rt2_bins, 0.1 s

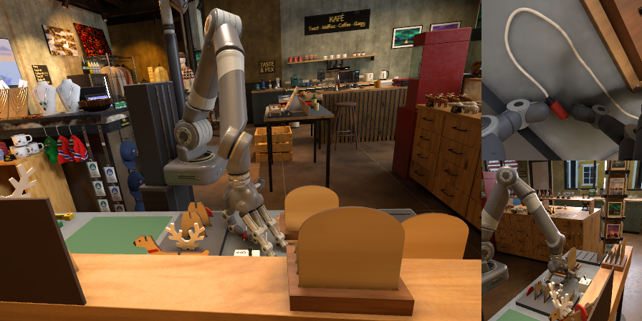R 326 -302 4, 3 -1 -100, 85 -52 3, 27, tips 0 -28 158, 30 119 162, 0 22 160, -30 124 157. Base. Camera 504 -911 454, -26 91 -32, 97 25 -8

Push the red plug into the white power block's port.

0 128 128 128 128 128 128 213 128 128 128 128 128 128 128 127 128 128 128 128 128 128 128
